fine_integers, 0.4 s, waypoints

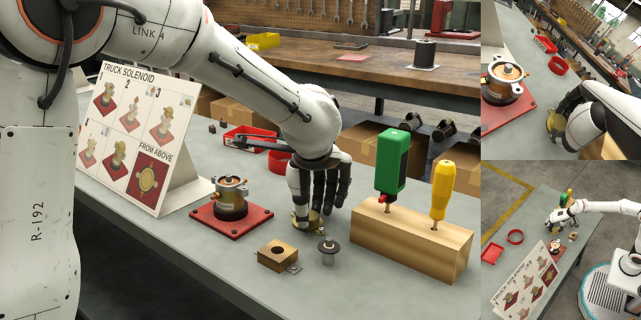R 634 -26 28, 3 2 -100, 96 27 3, 39, tips 21 38 177, 30 98 179, 6 98 178, -18 91 173, -39 95 155. Base. Camera -64 -349 499, 75 51 -42, 55 -84 -4
63358,-2624,2788,18955,24895,446,3870,2150,3774,17673,3000,9751,17865,575,9797,17810,-1774,9120,17256,-3937,9496,15526,0,0,0

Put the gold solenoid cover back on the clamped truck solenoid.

63384,-2596,7991,18957,24925,394,2385,2432,6987,16688,2882,7736,17346,553,8926,17532,-1776,9111,17259,-3930,9516,15523,-8,15,1
